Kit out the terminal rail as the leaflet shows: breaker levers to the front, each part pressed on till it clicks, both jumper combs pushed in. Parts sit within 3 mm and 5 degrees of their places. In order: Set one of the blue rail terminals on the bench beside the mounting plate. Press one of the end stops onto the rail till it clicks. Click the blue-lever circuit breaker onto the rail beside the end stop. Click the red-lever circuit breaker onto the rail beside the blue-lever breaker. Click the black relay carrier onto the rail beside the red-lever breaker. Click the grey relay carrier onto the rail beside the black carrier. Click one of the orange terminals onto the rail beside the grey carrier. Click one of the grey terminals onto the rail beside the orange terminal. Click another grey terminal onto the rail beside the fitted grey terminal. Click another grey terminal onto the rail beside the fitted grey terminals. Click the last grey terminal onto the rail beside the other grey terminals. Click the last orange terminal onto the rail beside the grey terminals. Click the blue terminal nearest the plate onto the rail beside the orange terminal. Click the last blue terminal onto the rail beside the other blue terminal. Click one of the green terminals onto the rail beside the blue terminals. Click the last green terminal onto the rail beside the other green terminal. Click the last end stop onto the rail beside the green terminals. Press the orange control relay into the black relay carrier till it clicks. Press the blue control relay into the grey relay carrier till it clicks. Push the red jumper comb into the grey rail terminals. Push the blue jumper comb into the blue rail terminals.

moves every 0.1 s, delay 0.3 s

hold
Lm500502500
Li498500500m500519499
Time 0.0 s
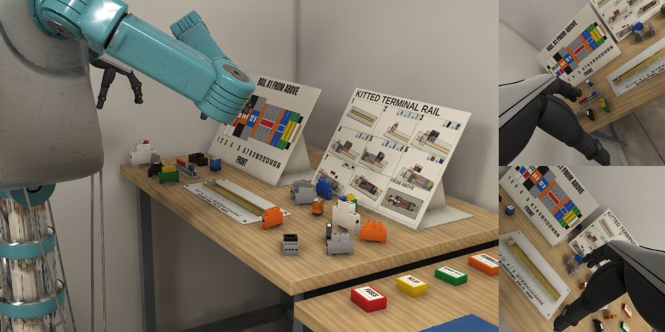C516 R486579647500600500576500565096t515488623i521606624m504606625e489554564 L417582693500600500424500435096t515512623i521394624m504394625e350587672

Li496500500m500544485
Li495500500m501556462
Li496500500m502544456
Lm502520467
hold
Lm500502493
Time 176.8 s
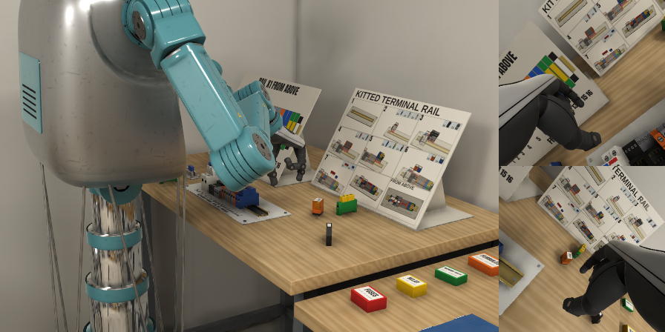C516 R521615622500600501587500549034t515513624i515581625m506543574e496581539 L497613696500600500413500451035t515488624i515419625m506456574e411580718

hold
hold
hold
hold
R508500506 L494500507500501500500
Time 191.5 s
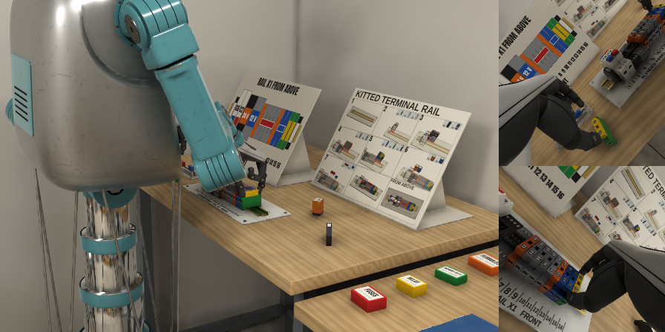C516 R502632658501600498588500548019t514523624i516570625m507545563e486591574 L444622717501600500405501468035t515488624i515419625m506456574e363587672

hold
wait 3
L502501501
hold
hold
hold
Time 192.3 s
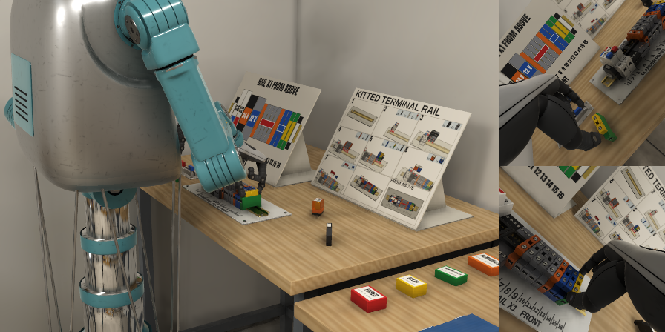C516 R502632658501600498588500548019t514523624i516570625m507545563e486591574 L444622717500600500405500468035t515488624i515419625m506456574e363587672

R499508498t501511498i501489498 L502506501t500499500i500501500
R500502500t500499500i500499500 L503512501t500493500i500507500m500500499
R500501501i500501500 L502516501t500497500i500502500m500501500
R500501500t500499500i500502500 L501518501t500495500i500504500
Rt500499500i500502500 L501517501t501487498i501512498m500500498
R500499500t500498500i500502500 L500514500t500499500i500502500m500500501e497497502
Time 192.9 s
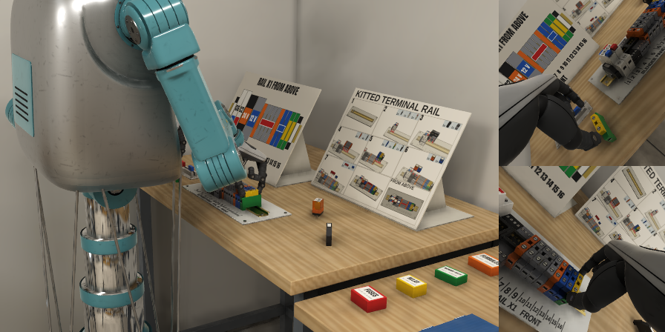C516 R502632658500600497588501548021t514521624i516571625m507545563e486591575 L445625718500600500405500468030t515485624i515422625m506456574e363587671

Rt501492500i500508500m500499504 L500509500t500497500i500503500m500500501
R500499500m500500506 L499506500i500500501
R500499500i500505500m500500506 Lt500494499i500507499m500500498
Rm500500506 Lt500493499i500508499m500500497
Rm500499505 Lt501491499i501509499m500500497
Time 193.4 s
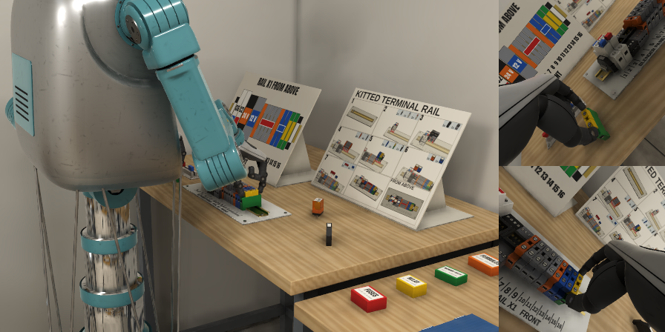C516 R502631658500600496588502548031t515515624i516578625m507544566e486591575 L445633718500600500405500468022t515479624i516427625m506457574e363587672

Rm500499504 Lt501490499i501509499m500500497
Lt501489498i501510498m500500497
Lt501487498i501512497m500500497
Lt501486497i502514497m500500497
Rm500500501 L499501500t501485497i502515497
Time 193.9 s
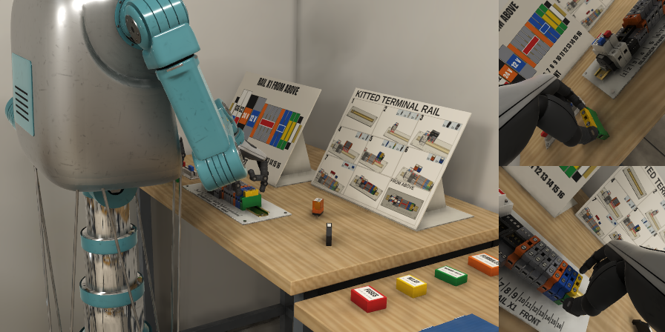C516 R502631658500600496588502548034t515513624i516580625m507543573e486591575 L445633718500600500405500468019t515478624i516429625m507457571e363587671

Lt501484496i502515496m500499498
Lt501483496i501517496m500499498
hold
Lt501481496i502519495m500500498
R501495499500499500500t500495500i500506500 L500495500t502480495i503520494m500500498
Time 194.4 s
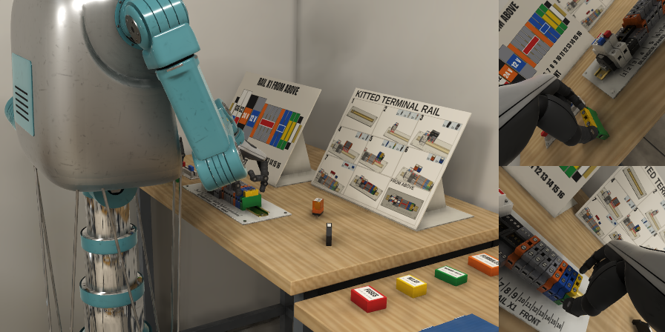C516 R502631658500600496588502548034t515513624i516580625m507543574e486591575 L445633718500600500405500468019t515477624i515430625m507456566e363586671

R502486498t500492500i500509500 L500486500
R509480489500495500500 L506473498t502478494i504522493m500499499
R520481476500487500500 L515462494
R530486464501481500500e532484450 L528460487500499500500
R535491458501479501500e534476440 L542465479500497500500e539517513
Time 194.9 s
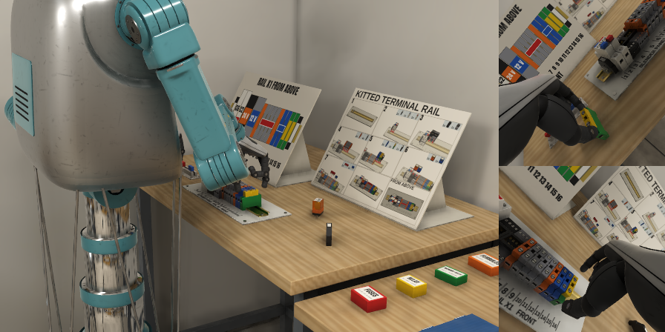C516 R504626656500600496586502551044t515507624i515587625m507543574e489590572 L445627717500600500405500468019t515477624i515430625m507456564e363587673

R537495456501478501500e531469438 L549473473500497500500e546516515
R537497456501477501500 L551480470500497500500e547512518
R537500456500477501500 L551485466500496500500e547508519
R537502456500477501500 L550489461500496500500e547505515
R536504456501477501500 L547493457499496500500e546501515
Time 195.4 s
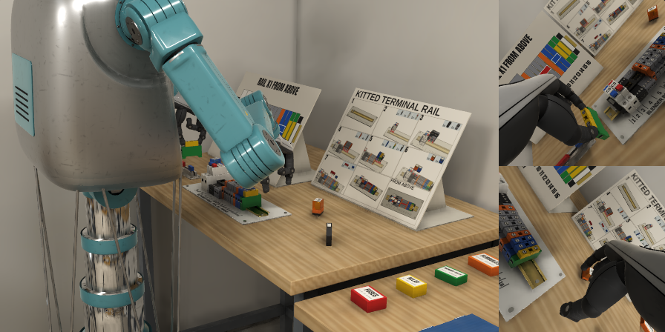C516 R522621634501600498559501581046t515505624i515589625m507543574e505576542 L467610706500600500407500464019t515477624i516430625m507455564e383594680

R536506456501478501500 L544496453499496499500e546498516
R532507462501481501500 L539499451500496499500e545495514
R525509471501485501500 L535503448500497499500e544494502
R516510481501490500500 L530508446499497500500e536497482
R508510490500494500500 L524513445499496500500e527500467
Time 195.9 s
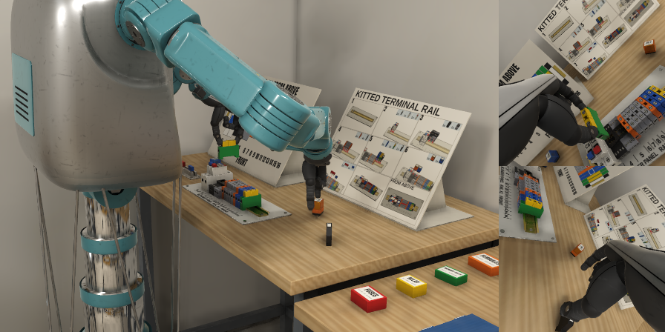C516 R541624611500600499522501597046t515505624i515589625m507543574e512554524 L492606682500600500410500456019t515477624i516430625m507455564e409594688

R503507495 L518516452
L511518466500498499500
L505517480
R499500501 L502513491
L501508497499500500500
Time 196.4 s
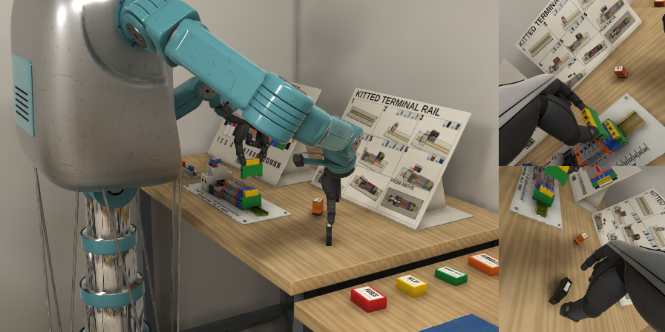C516 R546628605500600500512500599046t515505624i515589625m507543574e512553523 L504613656500600501413500451019t515477624i516430625m507455564e422593675

hold
hold
hold
hold
L499508501501499500500
L499516502
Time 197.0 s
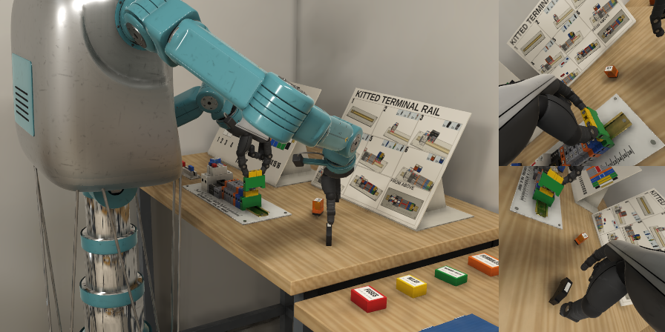C516 R546628605500600499512500599046t515505624i515589625m507543574e512553523 L504617654500600500413500451019t515477624i516430625m507455564e422593674

L499522501501499500500
L500523500
L499518501
L499511502
L499508502
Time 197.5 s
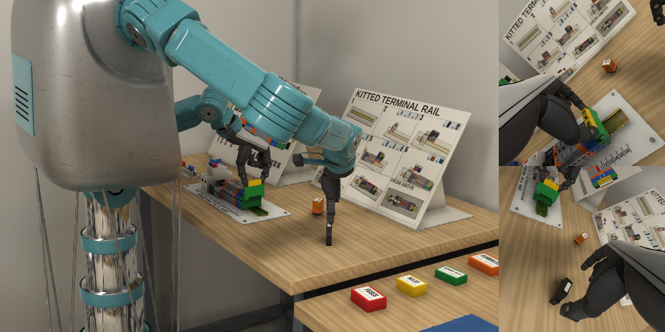C516 R546628605500600499512500599046t515505624i515589625m507543574e512553523 L504626654500600501414501449019t515477624i516430625m507455564e419594674

L499508501t503477494i502521494m500500499
L499509501
L498510502500500501500
L498509502
L497510502
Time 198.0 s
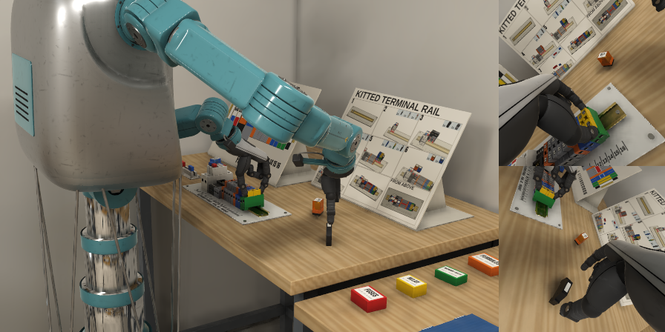C516 R546628605500600499512500599046t515505624i515589625m507543574e512553523 L504631655500600501414501449019t516477624i516430625m507455563e417595674

L496512502500500502500
L496514502t501478494
L496515502e499500504
L495516502
hold
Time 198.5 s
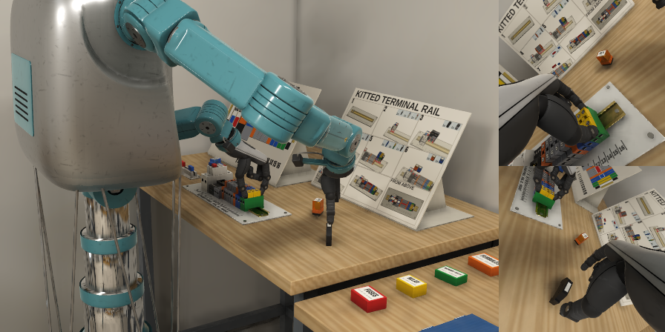C516 R546628605500600500512500599046t515505624i515589625m507543574e512553523 L504632655500600501414501450019t516477624i516430625m507455563e417595674

hold
R501507501500499501500t500504501i500496501 L498508501t501489498i501511498
R502514501t500511500i500490500m500500498 L500502500t500501500i500501500
R502519501500499500500t500504500i500497500m499500500 L500501500i500499500
R501520500t500510500i500491500m500500498 L500501500t500502500i500499500
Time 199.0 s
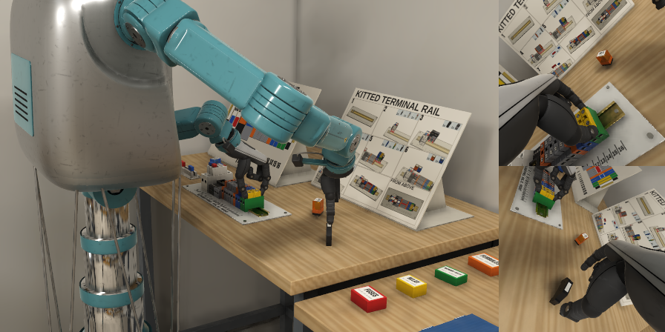C516 R546630605500600499512501599044t515506624i516587625m507543574e512554524 L504632655499600501414500449019t516477624i516429625m507455563e417594675

R500519500t500497500i500503500m500500501 L500500500t500501500i500498500
R499516500t500501500i500497500 L500499500t500502500i500498500
R499510500t500503500i499495500 Lt500508500i500492500m500501504
R500505500t500504500i500495500 L500498500t500507500i500492500m500501506
Rt500504500i500495500
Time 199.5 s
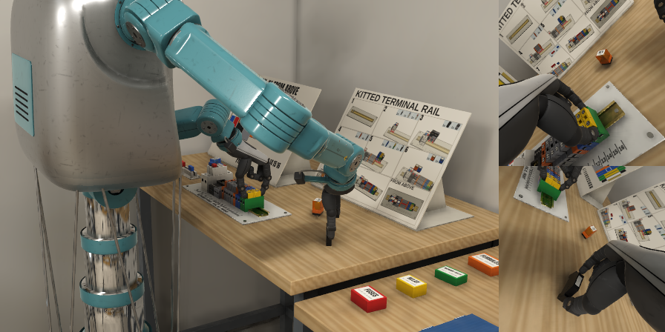C516 R546639605500600500511500599036t515512624i515582625m506543574e512559527 L504632655498600501414499449023t516480624i516427625m507455563e418594675

Rt501504500 Li500498500m500500506
Rt501512499i501489499m500500497 Li499500500m500500506
Rt501519497i502482496
R500499500t501520497i502481496m500500497 L500498500t500496500i500503500
R499490500t501521496i502479495m500500497 L500490500t500495500i500505500
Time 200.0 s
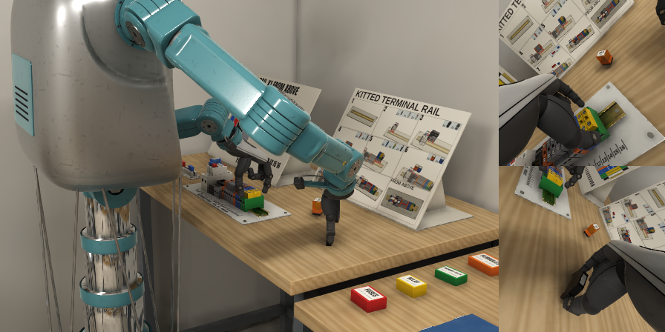C516 R546640605500600500511500599031t515514624i515578626m506543574e511560528 L504631655498600501414499449033t515486624i516419625m507456571e418594675

R497479503501502500500i502480496m500500497 L499480503i500505500
R490469513501507500500m500500497 L497470515500502500500t500496500i500505500
R480465523500513501500m500500497 L494464530500503500500t499500500i500501500
R471469532499518501500 L491467545500505500500t500495499i501506499m500500499
R467477537499522500500m500500497 L488475554500506500500t500499500i500502500m500500501e490493547
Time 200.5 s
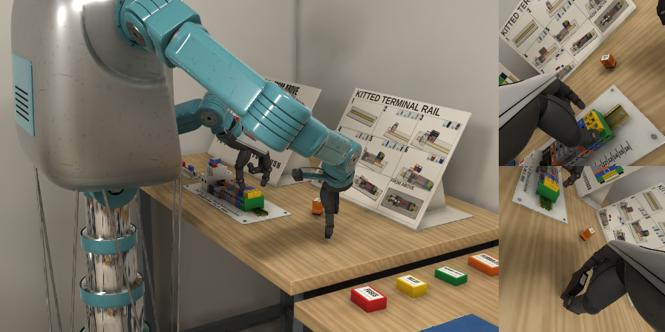C516 R543630609500600500518500598030t515515624i515576625m506543568e512556525 L503621659499600501413499451025t516481624i515425626m507456574e419594676

R466484540500524500500 L488482559500507500500t500496500i500505499m500501500e485490553
R466489541501525500500m500500497 L488487561500507500500t501490499i501511498m500500498e480488549
R466493541500525499500 L487491561499507500500t500500501i500499500m499500500
R465497540500525499500 L486494561499507500500m500500501
R465501540500524499500m500501499 L486497562500508500500t499505501m500500502
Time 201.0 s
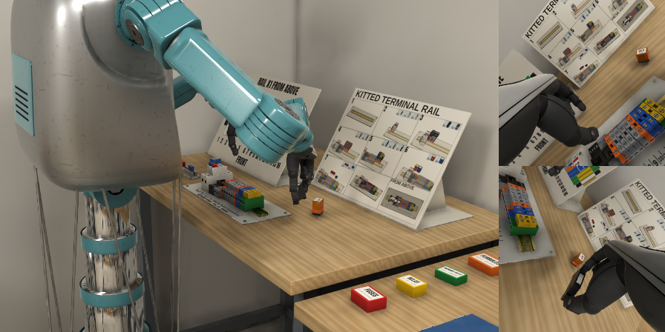C516 R525620629499600500556501583030t515515624i515576625m507543564e508568534 L497609690499600501408500462014t516475624i516434624m507456573e412590699

R467505538500522500500 L487500562500508500500
R473508530499518500500 L488503560499507499500
R481510522499513499500 L488506556499506499500
R489510513500508499500 L490508545500505500500
R494508506500504500500 L493509532500503500500
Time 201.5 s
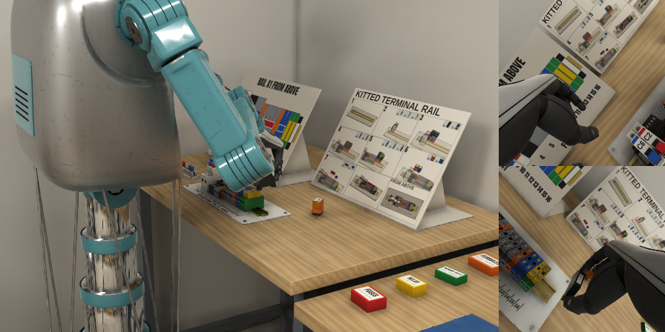C516 R508621649500600499584501554030t515515624i515576625m506544563e495587562 L490609723500600500403500475021t515479625i516428625m506456574e397579719

R498505501500501500500 L496509518500502500500
L498509508
L500505503
R500500500
hold
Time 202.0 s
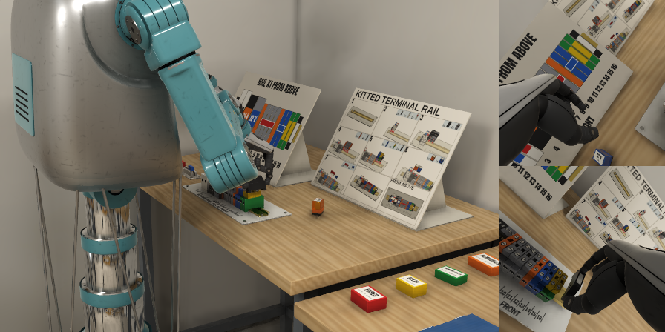C516 R506624651500600499587500549030t515515624i515576625m506544563e491590567 L487613736500600500402500480021t515479625i516428625m506456574e392574724

hold
hold
R502508499509500505500
R504516497516500509500
R503521496512500507500
R501522499504500503500
